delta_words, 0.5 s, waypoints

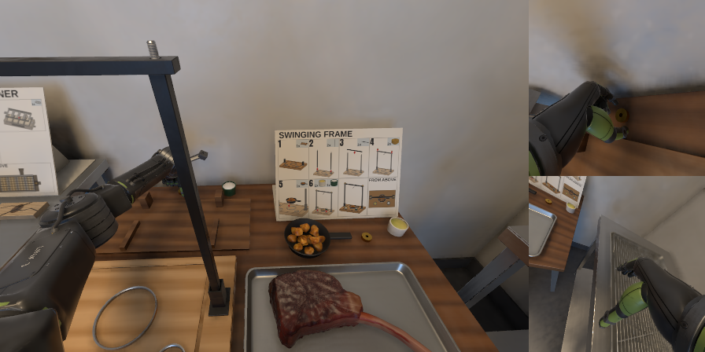R 601 290 -90, 0 100 0, 36 0 93, 96, tips 15 -12 123, 21 106 124, 4 106 125, -13 107 122, -28 104 102. L -320 556 651, 0 100 0, 54 0 -84, 30, tips 15 -15 124, 15 -78 125, 6 -43 74, -10 -41 66, -22 -39 60. Base. Head 16 37. Camera 1320, 0 60 80, 100 0 0

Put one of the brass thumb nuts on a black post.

R right 0t500500500i500500500m500500500r500500500 L right 1 down 9 tipaway 0 close 3t500494500i500506500m500500500r500500500l500500500 B500500500 E500500
